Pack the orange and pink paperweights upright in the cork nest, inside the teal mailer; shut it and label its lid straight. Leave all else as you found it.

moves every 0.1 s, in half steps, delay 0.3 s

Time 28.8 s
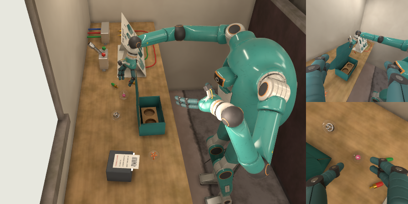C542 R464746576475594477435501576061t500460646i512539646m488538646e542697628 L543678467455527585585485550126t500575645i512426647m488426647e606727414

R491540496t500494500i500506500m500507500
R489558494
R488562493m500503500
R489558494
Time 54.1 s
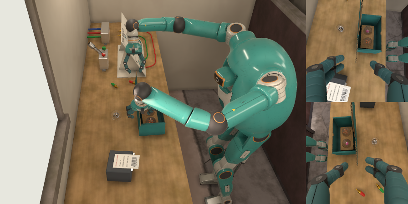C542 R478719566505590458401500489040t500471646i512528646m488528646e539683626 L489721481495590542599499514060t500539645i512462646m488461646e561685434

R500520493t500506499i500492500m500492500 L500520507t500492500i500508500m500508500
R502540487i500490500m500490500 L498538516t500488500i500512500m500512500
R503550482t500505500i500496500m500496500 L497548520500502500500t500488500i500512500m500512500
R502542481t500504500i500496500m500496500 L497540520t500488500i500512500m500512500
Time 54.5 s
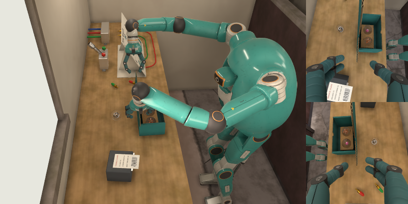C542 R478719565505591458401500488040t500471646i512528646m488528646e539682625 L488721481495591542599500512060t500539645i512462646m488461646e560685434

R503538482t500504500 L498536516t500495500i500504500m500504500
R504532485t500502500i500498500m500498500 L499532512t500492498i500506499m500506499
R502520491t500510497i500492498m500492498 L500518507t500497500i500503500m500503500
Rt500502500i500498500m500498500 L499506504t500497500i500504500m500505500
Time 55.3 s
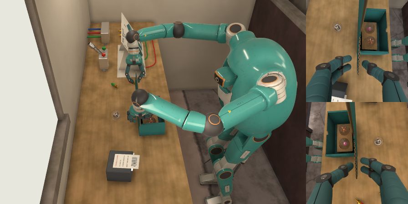C542 R479732560505591458401500488015t500483644i512516646m488516646e539689624 L487734486495591542599500511024t500520645i512479646m488479646e559692437

Rt500504500 Lt500502503i500500502m500501502
Rt500505500i500495500m500495500 Lt500498501i500503501m500503501
Rt500505500i500496500m500496500 Lt500496500i500504500m500504500
Rt500505500i500495500m500496500 Lt500496500i500504500m500505500
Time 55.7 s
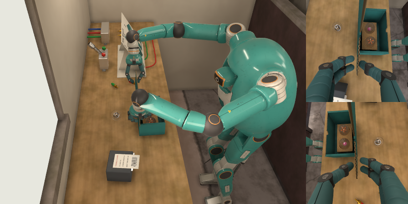C542 R479732560505591458401500488012t500484646i512514646m488514646e539689624 L487734487495591542599500511011t500514644i512485646m488486646e559692437

Rt500505500i500495500m500495500 Lt500496500i500505500m500505500
Rt500501500i500495500m500495500 Lt500496500m500505500
Rt500506497i500496498m500496498 Lt500501500i500505500m500505500
Rt500517491i500488494m500488494 Li500505500m500501500
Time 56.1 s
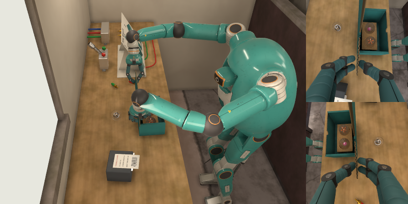C542 R479732560505591458401500488002t500490646i512509646m488509646e539689624 L487734487495591542599500511005t500511645i512488646m488489647e559692437

Rt500528483i500480489m500481489 Lt500489495i500507497m500509496
Rt500529481i500478488m500479488 Lt500476487i500514492m500516491
R500500500500502500500t500529481i500477487m500478488 L503500500500498500500t500469480i500520487m500522487
R504498501500510500500 L506500502500490500500t500471481
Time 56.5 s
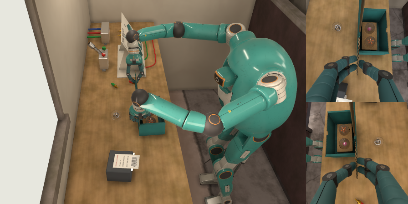C542 R479732560505591458401500488000t500491645i512507646m488507646e539689624 L487733487495591542599500511001t500511646i512493647m488493647e559692437

R510498500500520500500t500528482 L509498502500480500500t500472482i500521488
R516498499500528500500 L515498504500472500500
R518500499500534500500 L516500505500466500500
R518500499500538500500 L518500506500462500500
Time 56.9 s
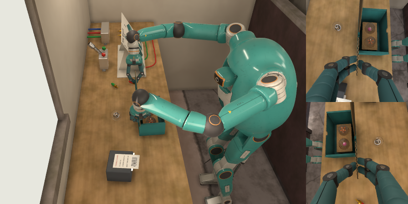C542 R479732560503591458400500491000t500493645i512507646m488507646e539690625 L488734487494591542599500514000t500508644i512494645m488494646e560692435

R518500496500538500500 L517500508500462500500
R518500493500538500500 L517500508501462498500
R518500493500538500500 L517500510501462498500t500473483i500520489m500524487
R517500490498538499500 L516500512501462498500
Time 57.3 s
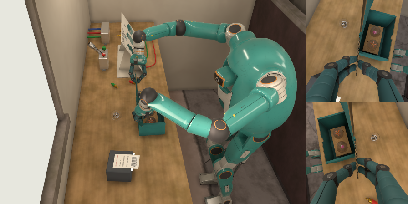C542 R482732560493591458401500516000t500493645i512506646m488507646e543690632 L490734487484591539593501537000t500507644i512494645m488494646e565693429

R517500490498538499500 L513500512500462500500
R516500489500538500500 L512500514500462500500
R514500488500538500500 L511500516500462500500
R512500487500538500500 L511500516500462500500
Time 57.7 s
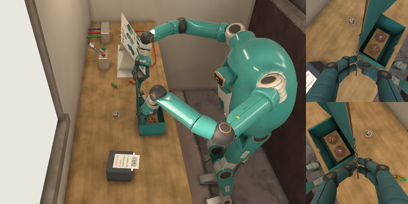C542 R486732559482591462409500542000t500493645i512506646m488507646e545689637 L494734489474591533579500562000t500507644i512494645m488493646e568692425

R514500485500538500500 L510500517500462500500
R512500484500538500500 L507500518501462498500
R512500484500538500500 L507502518501462498500
R510500483500538500500 L506502519500462500500
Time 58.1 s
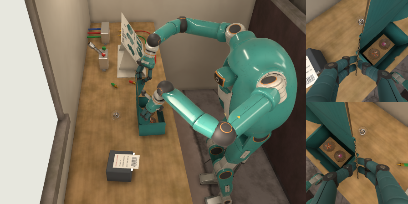C542 R489732557472591468425500566000t500493645i512506646m488507646e545688638 L496733492466591524559501581000t500507644i512494645m488493646e568691425

R509500482502538501500 L504502518500462500500
R506498482502538501500 L501502518500462500500
R506498482500536500500 L501502518500462500500
R507500480500536500500 L501502518500462500500
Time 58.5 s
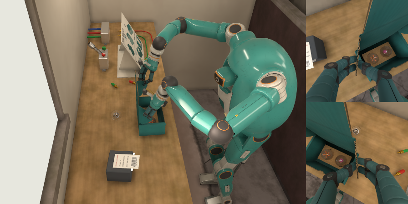C542 R491732555465591476444500583000t500493645i512506646m488507646e544688635 L498733494461591516537500593000t500507644i512494645m488493646e566691428

R506500479500538500500 L500502517499460502500
R503500480499538502500 L497502518500460503500
R504500481498536503500 L498502519503462502500
R509504484494532505500 L504506515506468505500
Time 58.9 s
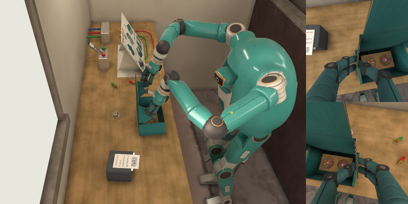C542 R493732551459591488472500596000t500493645i512506646m488507646e541688628 L499733499458591503506500600000t500507644i512494645m488493646e561692433

R516508489486524509500 L510512510512476511500
R524516498478512516500 L520520503517488520500
R528524506473502520500 L527526498522498527500
R528530509470496523500 L529532494524504528500
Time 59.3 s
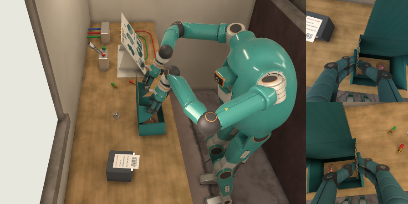C542 R494733548456590497498503600000t500493645i512506646m488507646e538689622 L499734502457590494480497598000t500507644i512494645m488493646e558693440

R527534510472494524500i500479489m500477487 L527534490523504530500i500518490m500525485
R523538512474494525500 L524538491523504530500
R519538512475494524500 L522538491521504528500i500516492m500526485
R514534511480496517500i500482491m500475486 L517534490518504523500
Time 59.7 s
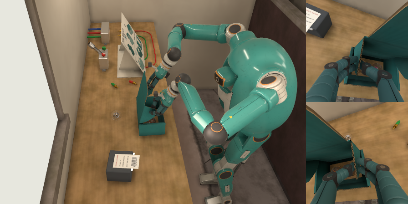C542 R499736548443581483501522598000t500493645i512505645m488507646e543696632 L504738503441581505478479595000t500508644i512495645m488493647e565700431

R508528509486498512500 L512526491512502517500
R504518505492500507500 L503518492i500513494
R499512504497500500500i500484492
hold
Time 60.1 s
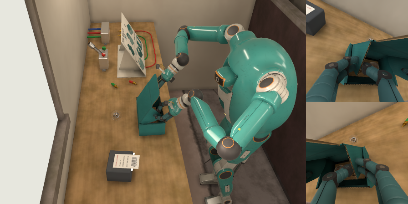C542 R504742550432565467491538592000t500491645i512503644m488508646e553706643 L509743502426565518488462592000t500509645i512497644m488492647e578710422

hold
Rt500524487i500488495m500480490
Rt500508496i500496498m500493497
Rt500499500i500501500m500501500 Lt500470481i500511495m500528484
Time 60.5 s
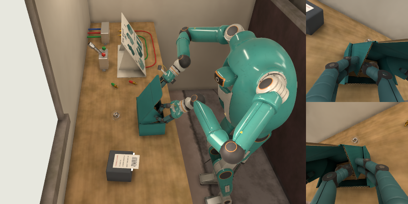C542 R504743550430561464489541591000t500491646i512503644m488508647e555708645 L510745502423561519490459591000t500510645i512498644m488492647e580713421

Rt500498500i500502500m500502500
Rt500498499i500504500m500503500
Rt500497499i500505500m500504500 L498506493
Rt500488499i500514501m500512499
Rt500487500i500516502m500516499
Rt500491500i500513502m500514499
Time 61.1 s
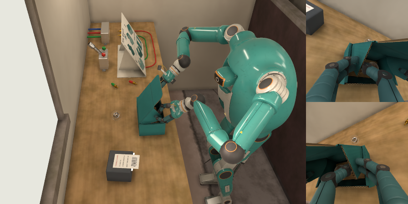C542 R504744551430562464490541590003t500488646i512505644m488511647e555708646 L510745502423561519490459591000t500510645i512497644m488492647e580713421

Ri500508501m500505500
R502498501m500499501
R516486509
R532470517498500499500 Li500510496m500528483
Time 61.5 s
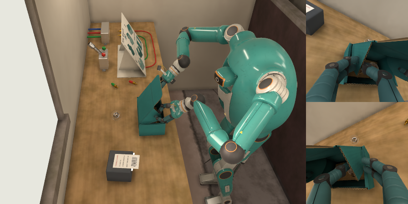C542 R504744551430562464490541591029t500476645i512520646m488525646e555708645 L510745502423561519490459591000t500509645i512497644m488492647e580713421

R539464522493500492500
R535464527488500483500
R524472525482500477500
R513478522479500472500e530450543
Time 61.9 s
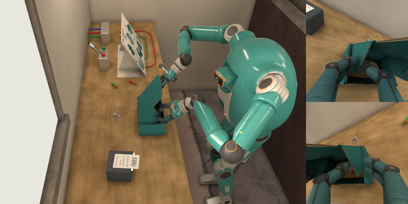C542 R506742552430562464490541591032t500475645i512524646m488525647e556706648 L510745502423561519490459591000t500509645i512497644m488492647e580713421

R510482520477498468500e531448541
R510482520476498469500e534452538
R509484522476500469500
R509482522477500470500
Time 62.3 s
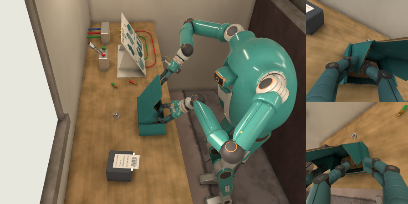C542 R513735557439567457496551586032t500475645i512524646m488524647e562698657 L510745502423561519490459591000t500509645i512497644m488492647e580712421

R508482519477498470500 Li500509497m500529483
R510484517476498469500
R504484515476500469500
R500484513477500468500
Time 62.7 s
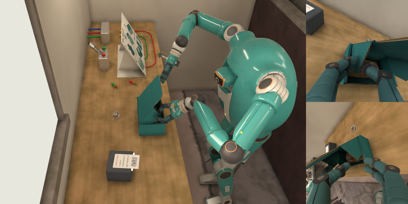C542 R516731562457570444510566574032t500475645i512524646m488524647e569688664 L510745502423561519490459591000t500509645i512497644m488492647e580713421

R498484506477498468500
R496484502476498469500
R493484500476500469500
R488484496477500470500 Lt500469480i500508497m500529482
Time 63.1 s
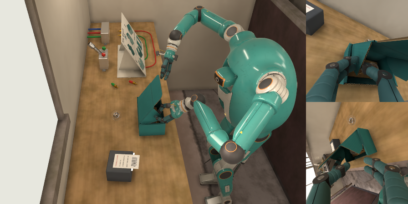C542 R518727565473568431526574562032t500475645i512524646m488524647e574684668 L510744502423561519490459591000t500509645i512497645m488492647e580713421

R484486491477498470500
R481486488476498469500
R480486487476500469500
R480486487477500470500
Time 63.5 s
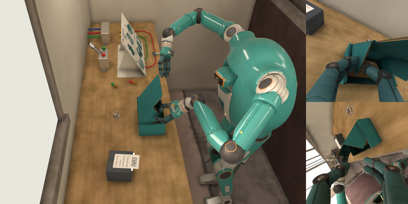C542 R517724565486560421541576551032t500475645i512524646m488524647e574688667 L510744502423561519490459591000t500509645i512497645m488492647e580713421

R480486487477500470500
R480486487477500470500
R478488486477500470500
R480488487479498472500
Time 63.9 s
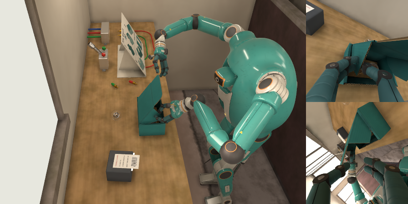C542 R513720563501545411559572537032t500475645i512524646m488524647e569696663 L510744502423561519490459591000t500509645i512497645m488492647e580713421

R484490488482498477500
R489492492488500483500
R494496495494502491500 Li500507498
hold
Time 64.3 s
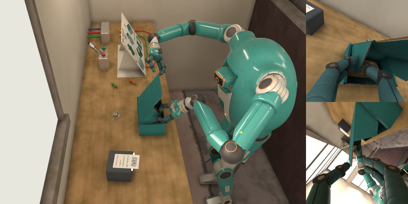C542 R509717560508531405572564527032t500475645i512524646m488524647e565704658 L510744502423561519490459591000t500509645i512497645m488492647e580713421

R500500500500500500500
hold
R498502496t500504500i500496500m500495500
R496502482501500496500t500505500
